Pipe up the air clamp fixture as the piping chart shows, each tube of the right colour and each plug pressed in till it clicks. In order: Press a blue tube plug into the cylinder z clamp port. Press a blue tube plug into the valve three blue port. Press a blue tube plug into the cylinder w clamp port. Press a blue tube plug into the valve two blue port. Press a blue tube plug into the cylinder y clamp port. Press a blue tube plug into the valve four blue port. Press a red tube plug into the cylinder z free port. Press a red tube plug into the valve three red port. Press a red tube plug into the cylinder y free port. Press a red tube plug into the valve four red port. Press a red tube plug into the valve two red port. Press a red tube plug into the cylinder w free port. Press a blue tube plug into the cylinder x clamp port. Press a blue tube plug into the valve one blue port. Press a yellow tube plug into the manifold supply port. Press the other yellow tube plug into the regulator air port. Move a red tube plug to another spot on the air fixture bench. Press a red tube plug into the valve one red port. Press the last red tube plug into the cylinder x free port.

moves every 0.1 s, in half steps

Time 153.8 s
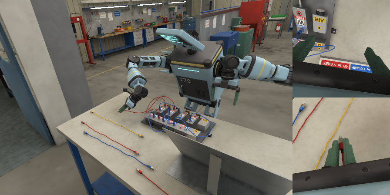C527 R437651507426568506507500600011e462588573 L593623458487598485576500434110e673594461

R510406497497516466500
R512408497495516466500
R514406497493516466500
R520408494493516466500
R523412492493516466500
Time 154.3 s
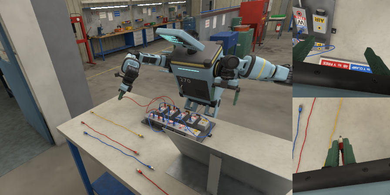C527 R441626506453588511522500598011e463578577 L593623458487598485576500434110e673594461

R531412489491516467500e519466490
R545422486491516467500
R557430483489518469500
R570446478487516469500
R580462475487516469500
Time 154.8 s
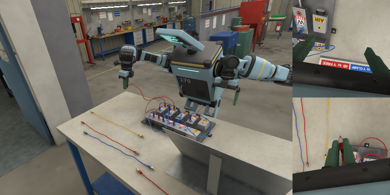C527 R457607501483598506536500593011e468571573 L593623458487598485576500434110e673594461

R588482472487516467500
R592496470485516467500
R594510470485516469500
R590520472483516469500
R580540475481516470500
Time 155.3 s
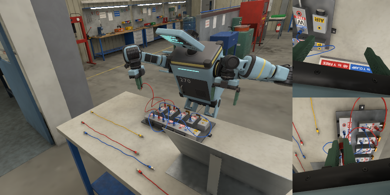C527 R481609494512599493550500587011e468574572 L593623458487598485576500434110e673594461

R563560480481516470500
R537582489481516470500
R514596497479516472500e454568552
R502600500477516472500
R500596500480514474500
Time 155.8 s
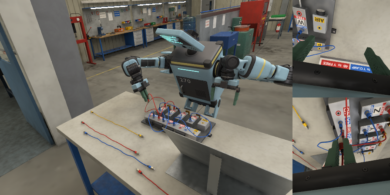C527 R489632492535589472562499578011e458590581 L593623458487598485576500434110e673594461

R500582500487510485500
R500564500
R500548500
R500540502
R500532502
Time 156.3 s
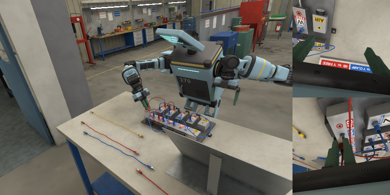C527 R489646492538587468565500576011e455600586 L593623458487598485576500435110e673594461

R500524500
R500512500
hold
hold
R500510502498500496500
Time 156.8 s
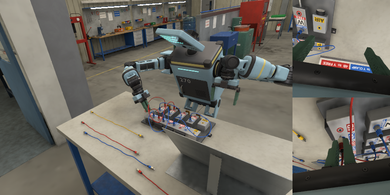C527 R489649492538587468565500576011e455602586 L593623458487598485576500434110e673594461

R500518502495500494500
R500520502
R500516500
R500516500
R500518500
